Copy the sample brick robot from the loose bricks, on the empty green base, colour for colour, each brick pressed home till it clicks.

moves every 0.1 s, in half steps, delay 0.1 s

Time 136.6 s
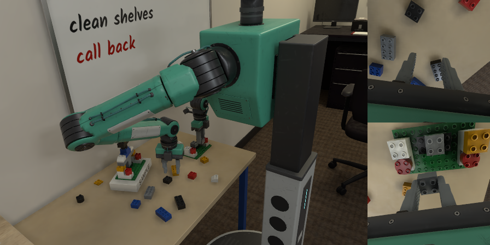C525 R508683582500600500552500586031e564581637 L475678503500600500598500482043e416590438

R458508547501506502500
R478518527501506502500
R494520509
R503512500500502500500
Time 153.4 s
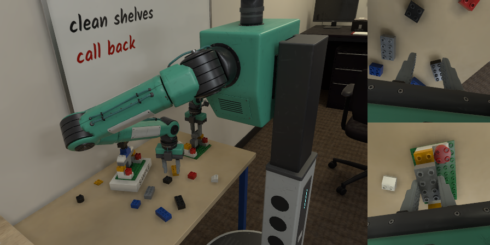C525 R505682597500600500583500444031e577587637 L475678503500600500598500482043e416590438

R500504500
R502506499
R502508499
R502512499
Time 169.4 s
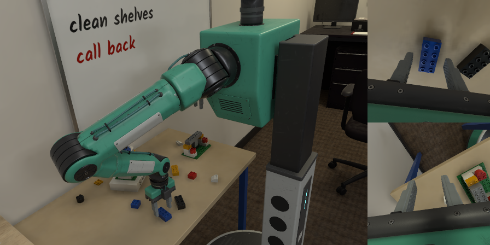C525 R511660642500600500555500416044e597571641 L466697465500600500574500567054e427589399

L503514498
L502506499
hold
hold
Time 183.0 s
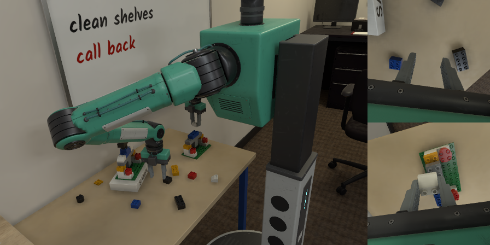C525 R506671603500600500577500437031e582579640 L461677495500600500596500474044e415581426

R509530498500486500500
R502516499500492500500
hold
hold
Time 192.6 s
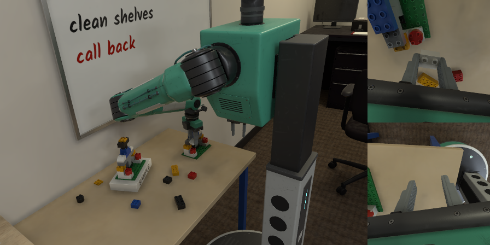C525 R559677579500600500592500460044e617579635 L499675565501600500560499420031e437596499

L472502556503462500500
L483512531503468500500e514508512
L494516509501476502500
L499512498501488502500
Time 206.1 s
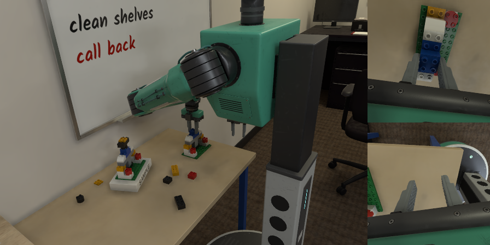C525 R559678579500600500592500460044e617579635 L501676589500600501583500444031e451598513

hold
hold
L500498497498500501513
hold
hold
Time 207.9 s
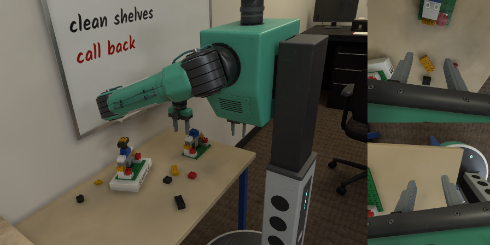C525 R559678579500600500592500460044e617579635 L485661559500600501585500447054e428591490

L445508401
L442510404500496500500e462486401
L437510407
L433508413500496500500
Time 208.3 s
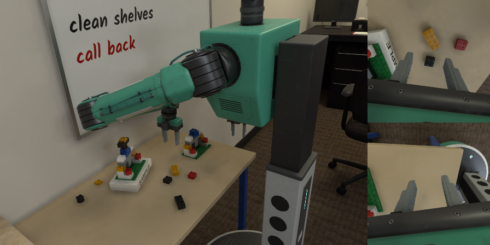C525 R559678579500600500592500460044e617579635 L473663538500600501586500449054e419589468

L429510416
L422510421497496500500
L417508427e491470406
L412508434500496500500e496468412
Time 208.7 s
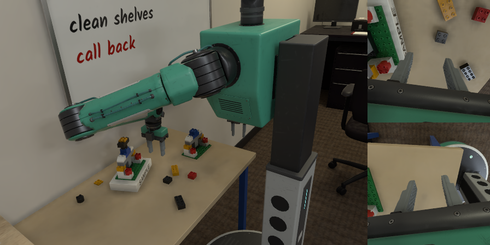C525 R559678579500600500592500460044e617579635 L456665521500600500587500451054e414585445

L407510440e501470419
L406510446500496500500
L402508454
L398508459498496501500
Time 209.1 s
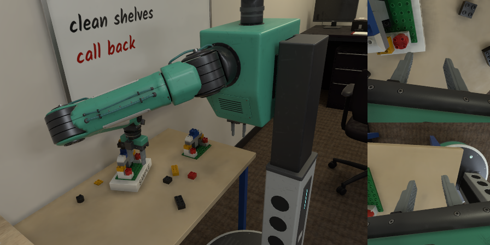C525 R559678579500600500592500460044e617579635 L436668509501600500589500454054e414578426

L396508466
L394508473501496502500
L393510476501496502500e500488490
L395512477500496500500
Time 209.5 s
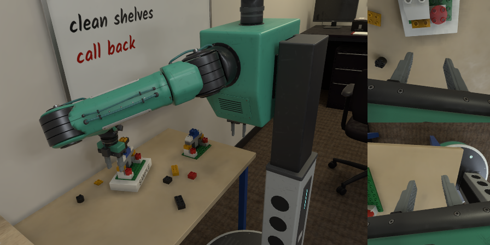C525 R558678578500600500592500460044e617579635 L410670501500600500590500456054e415575417

L396516479
L396524479501496502500
L400534478
L407542480498496501500
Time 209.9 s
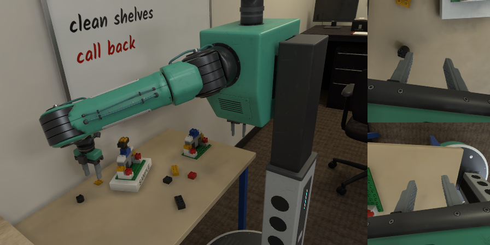C525 R558678579500600500592500460044e617579635 L387676497501600500591500458054e415576419

L423552485498496501500
L443560488501496502500
L468554491e501528534
L489540496500498503500
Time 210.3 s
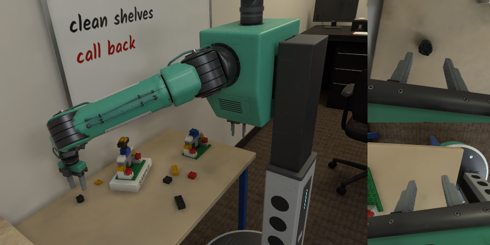C525 R558678579500600500592500460044e617579635 L374687494501600500592499461054e415582425

L499520498
L503506500
hold
hold
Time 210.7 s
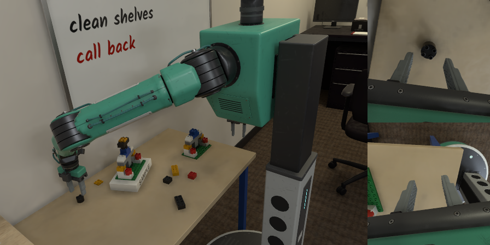C525 R559678578500600500592500460044e617579635 L373691494500600500592500461054e415584428

hold
hold
hold
L503498500
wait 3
L500506500500516500500
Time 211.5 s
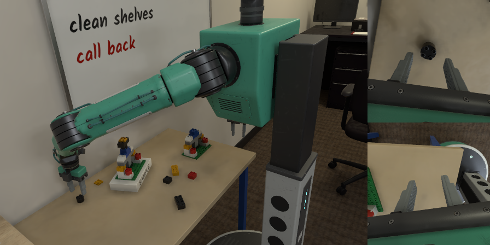C525 R558678578500600500592500460044e617579635 L373691495500600500592500461054e415584429

L500516500500530500500
L501524502500532500500
L501528502500528500500
L502530499500518500500
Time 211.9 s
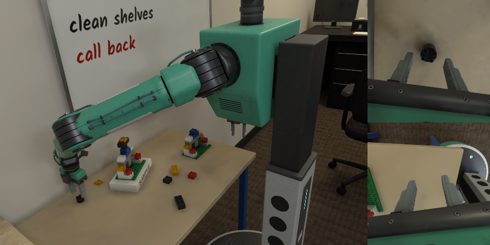C525 R558678578500600500592500460044e617579635 L373694495500600500584500446054e416586430

L500530497
L502522499
L503512500
L502504499
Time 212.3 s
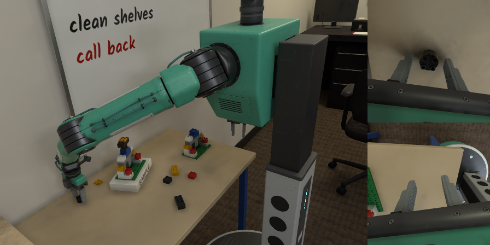C525 R558678578500600500592500460044e617579635 L373701495500600500580500440054e417590433

hold
hold
L502496499500500500460
L502496499500500500460
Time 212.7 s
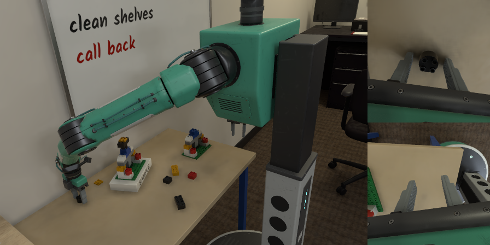C525 R558678578500600500592500460044e617579635 L373702495500600500580500440054e417591434

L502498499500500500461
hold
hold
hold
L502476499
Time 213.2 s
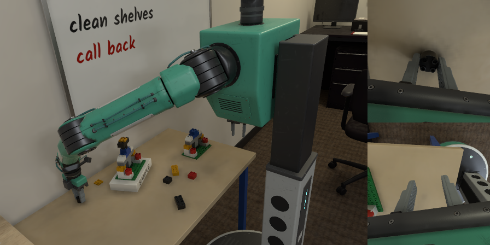C525 R559678579500600500592500460044e617579635 L373702495500600500580500440030e417591434

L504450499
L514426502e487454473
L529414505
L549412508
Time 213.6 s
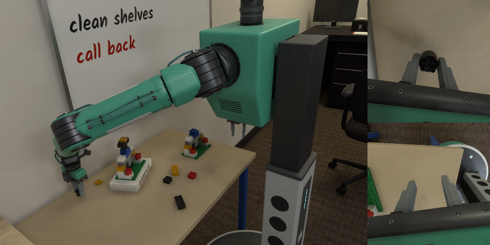C525 R558678578500600500592500460044e617579635 L375690495500600500580500440031e416585429

L568422511
L584436514500498500500
L593448517
L599462518e500486487
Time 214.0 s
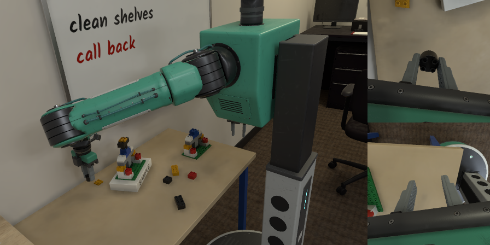C525 R559678578500600500592500460044e617579635 L390674498499600500580501441030e415576420

L603474520e499492498
L606482520e498498504
L607484522e497502512
L605488523502498499500
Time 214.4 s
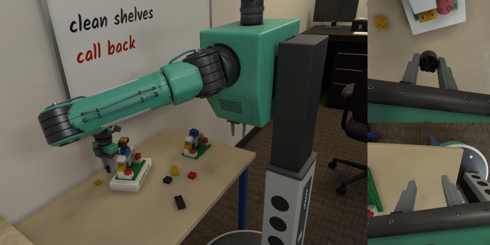C525 R558678578500600500592500460044e617579635 L412669502499600500581500441030e415574418

L605492526
L604494531
L602492538499500498500
L600492545
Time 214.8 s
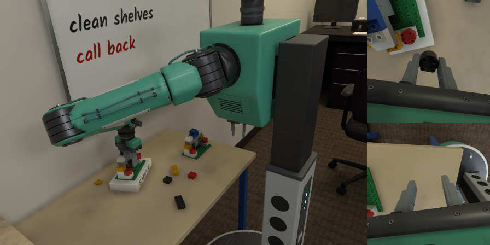C525 R559678578500600500592500460044e617579635 L435667509500600500581501441030e414577423

L594492551e494522575
L590492555e497522585
L586490560500498500500e503526593
L584490567e510528598
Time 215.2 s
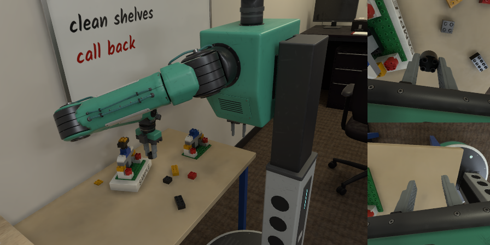C525 R559678579500600500592500460044e617579635 L455666520500600500581500442030e413582439

L580492572e515526602
L574492577502500499500
L566490580
L560490585
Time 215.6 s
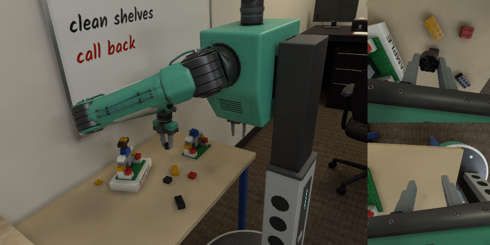C525 R559678579500600500592500460044e617579635 L471664537500600500582500442030e417588461

L557492588500498500500
L553492590
L552492591e546504596
L552494591e549502591
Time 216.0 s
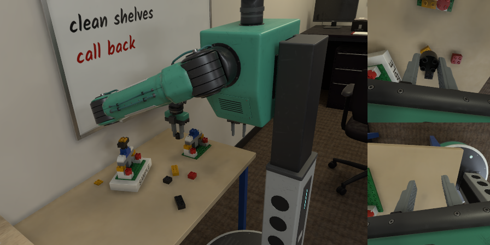C525 R559678579500600500592500460044e617579635 L484663557500600499582499443030e425592483

L552494591e557504588
L550498592e562506581
R500498497 L548502589503498500500e565504579
L544510577
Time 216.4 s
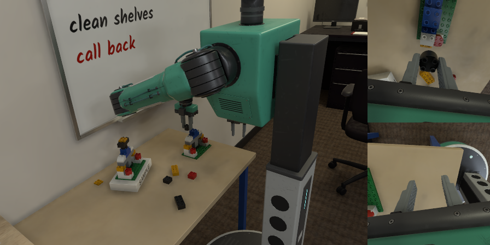C525 R559678579500600500592500460044e617579635 L495662578500600499582499443030e437593502

L534516562
L518522534
L506522508
L498514497
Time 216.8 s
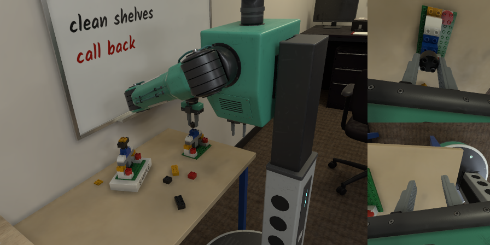C525 R559678579500600500592500460044e617579635 L501666589500600500583500444030e448594513

hold
hold
hold
L503504498
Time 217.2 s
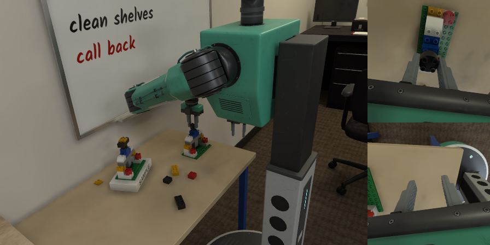C525 R559678579500600500592500460044e617579635 L501668589500600500583500444030e449595513

L503508498500498500500
L502508496
L500506497
L500504497
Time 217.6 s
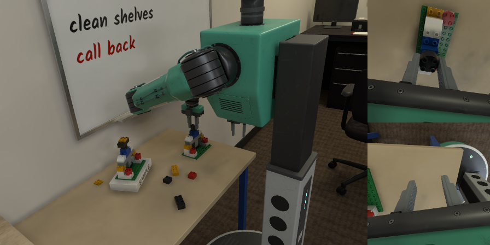C525 R559678579500600500592500460044e617579635 L501670589500600500583500444030e450597513

L500504497
L500508497
L500514497
L500518497
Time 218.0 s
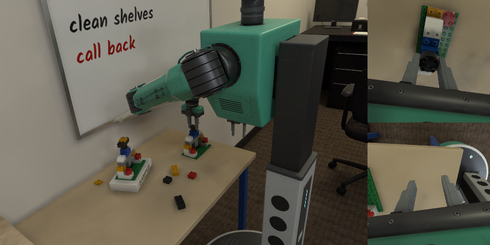C525 R559677579500600500592500460044e617579635 L501670589500600500583500444030e450597513

L500520497
hold
L500512497
L500506497
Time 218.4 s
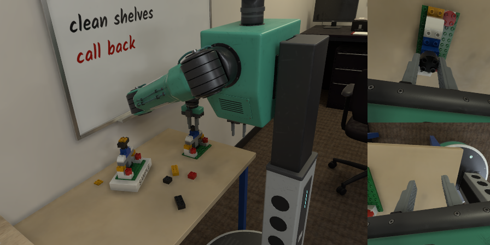C525 R559678579500600500592500460044e617579635 L501671589500600500583500444030e450597513

L500500497
hold
hold
hold
L499500496500500500514
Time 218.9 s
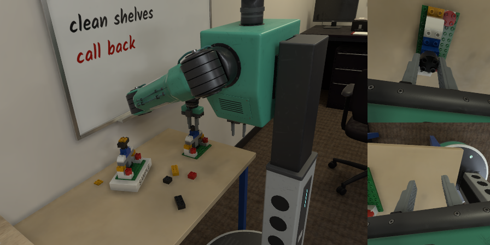C525 R559678579500600500592500460044e617579635 L501671589500600500583500444030e450597513

hold
hold
hold
hold
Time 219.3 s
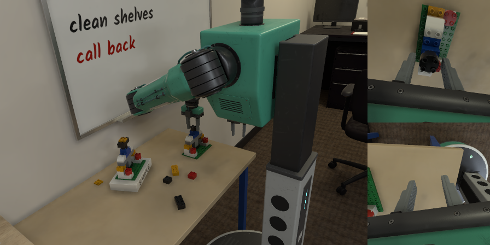C525 R559678579500600500592500460044e617579635 L501671589500600500583500444044e450597513

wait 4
L499498496
hold
L500498497
hold
L500494497
L501476494
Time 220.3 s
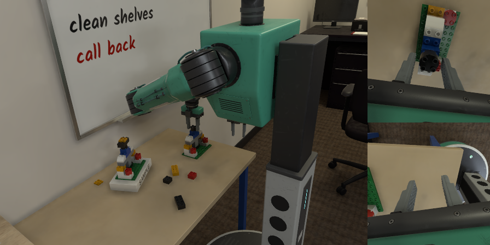C525 R559678579500600500592500460044e617579635 L501671589500600500583500444044e450597512

L499456488
L494452462500492500500e467476483
L489460430500482500510
L484476407500478500500
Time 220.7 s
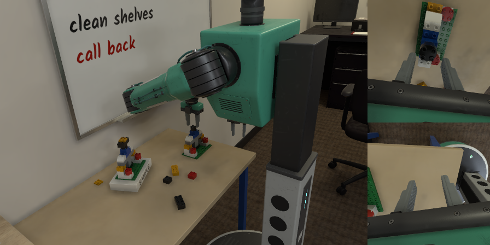C525 R559678579500600500592500460044e617579635 L500663583500600500585500448044e442593508

L483496395500478500500
L483510392499478498500
L484516394499478498500
L483520392500478500500
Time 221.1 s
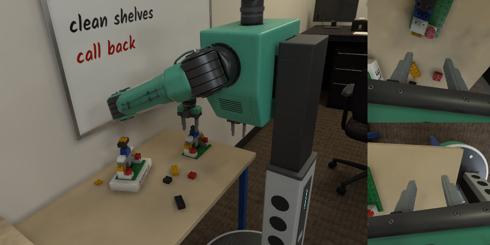C525 R559678579500600500592500460044e617579635 L497662564500600501592500461054e434596496

L483522395500480500500e465514418
L483524395497480500500e470512417
L483526395497478500500e476516413
L483526395500478500500e480516407
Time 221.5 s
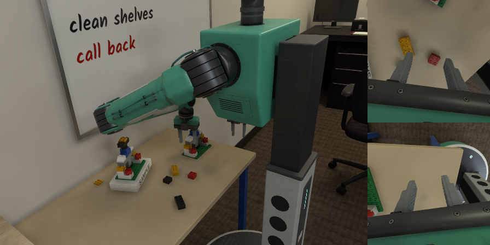C525 R559677579500600500592500460044e617579635 L492667539500600500598500478054e425601472

L484528397500478500500e483512405
L484528399500478500500
L484530397500480500500
L484532397500480500500
